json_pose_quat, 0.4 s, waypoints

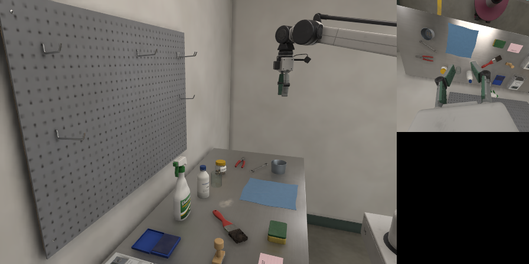R 509 -309 1357, 0 0 -100, -36 93 0, 42. Camera 448 927 1500, 34 -90 -26, -94 -35 -1
{"arm": {"position": [0.509, -0.309, 1.357], "rotation": [0.001, 0.181, -0.983, -0.002], "gripper": 0.042}}

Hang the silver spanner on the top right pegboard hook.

{"arm": {"position": [0.552, -0.424, 1.221], "rotation": [-0.001, 0.362, -0.932, 0.001]}}
